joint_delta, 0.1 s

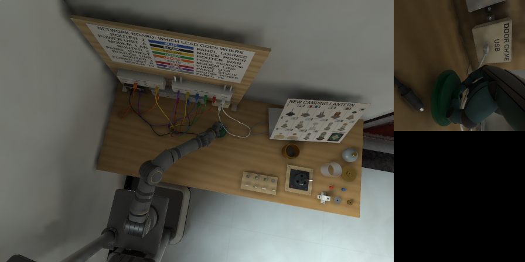R joints 2 62 -43 72 69 18 -77, 607 -319 32, -4 -50 -87, 100 -7 0, 6, tips 15 25 90, 15 51 91, 5 37 54. Torso joints 504. Base. Camera 322 -216 1356, 19 2 -98, 18 -98 1

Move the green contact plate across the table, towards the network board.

R517546502452499495528494t500505498i501493497m500501499 B500500500
